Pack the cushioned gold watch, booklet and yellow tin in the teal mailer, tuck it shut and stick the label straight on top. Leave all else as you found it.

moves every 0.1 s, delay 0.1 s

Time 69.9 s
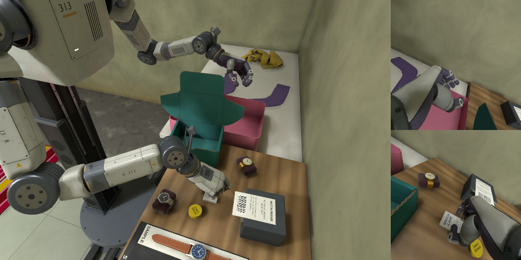C541 R514651356506598516595499470016t517525606i517569608m506544573r490540565l479539558e409609328 L545603441523558422404500471034t515478624i521429626m504429625r488428622l473427609e445604515

hold
hold
R500492499t499493500i499508500
R500484499t497487506i498513506
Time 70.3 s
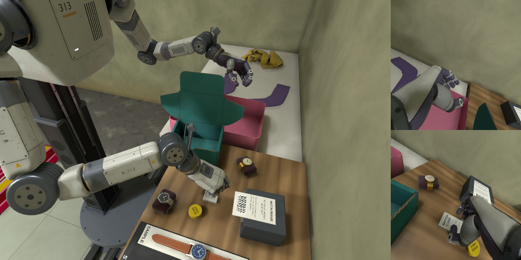C541 R514649356506598516595499470018t517524606i517570608m506543574r490540566l479539560e409609328 L545603441523558422404500471034t515478624i521429626m504429625r488428622l473427609e445604515

R500480499t498489506
R500482499500500501500t499494504
R500488499t500498501
hold
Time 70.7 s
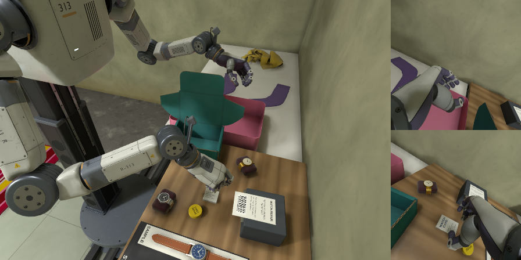C541 R513642356506598516595499470035t515512612i515582614m506543574r490540566l479539560e410608326 L545603441523558422404500471034t515478624i521429626m504429625r488428622l473427609e445604515

hold
hold
R500507500
R501515500
R500524500500501500500
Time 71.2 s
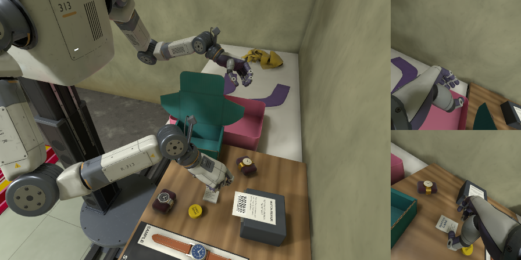C541 R514643356505599516595500470036t515511612i515583614m506543574r490540566l479539560e410608326 L545603441523558422404500471034t515478624i521429626m504429625r488428622l473427609e444604515

R500528501
R500527501
R500521500
R500515500
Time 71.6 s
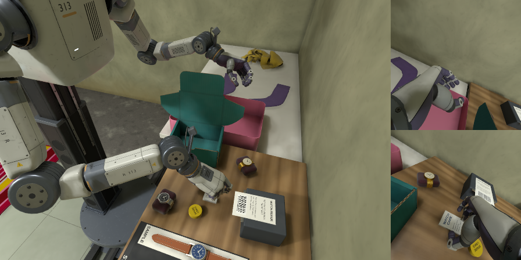C541 R514653356505598516595500469036t515511612i515583614m506543574r490540566l479539560e409609329 L545603441523558422404500471034t515478624i521429626m504429625r488428622l473427609e445604515

R500511500
R500506500
hold
hold
